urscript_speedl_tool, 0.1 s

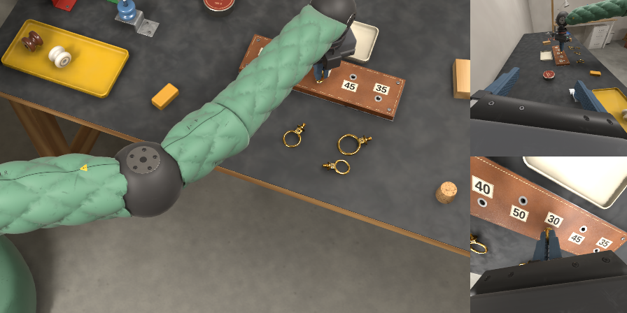R 174 1253 838, 0 100 0, 96 0 30, 4. L -294 1068 1158, 89 24 -39, -45 29 -85, 110. Camera 1301, -1 89 45, 100 1 0

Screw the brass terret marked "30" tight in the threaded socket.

speedl(in_tool([0.006, -0.004, 0.001, 0.06, -0.02, 2.03]), a=5) # right
rq_move(255) # right
speedl(in_tool([0.000, 0.000, -0.001, 0.00, 0.00, 0.00]), a=5) # left
rq_move(0) # left
